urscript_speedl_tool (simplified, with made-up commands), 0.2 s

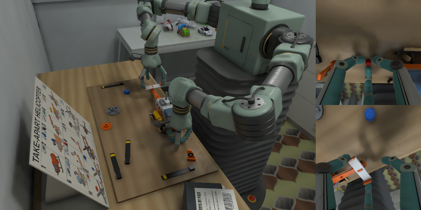R -24 591 1018, 0 100 -1, 63 1 77, 87, tips 0 -56 147, 38 22 147, -47 27 147. L 88 661 680, -1 100 0, -79 -1 61, 23, tips 0 19 147, 17 -10 147, -17 -9 146. Base. Camera 686, 1 58 81, 100 -2 0

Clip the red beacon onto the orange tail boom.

right: speedl(in_tool([-0.001, 0.000, 0.041, 0.00, 0.00, 0.00]), a=5)
right: rq_move(127)
right: set_thumb([0.000, 0.000, 0.000])
right: set_index([0.000, 0.000, 0.000])
right: set_middle([0.000, 0.000, 0.000])
left: speedl(in_tool([0.000, -0.003, 0.001, 0.00, 0.00, 0.00]), a=5)
left: rq_move(231)
left: set_thumb([0.000, -0.028, -0.002])
left: set_index([-0.021, 0.010, -0.001])
left: set_middle([0.022, 0.010, -0.002])
set_base([0.000, 0.000, 0.00])
